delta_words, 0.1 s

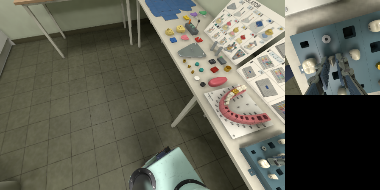R 558 555 1, 0 100 0, 96 0 28, 16. Base. Camera 614, 0 87 49, 100 0 0

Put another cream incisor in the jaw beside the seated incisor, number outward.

R up 27 tipaway 0 close 5 B500500500
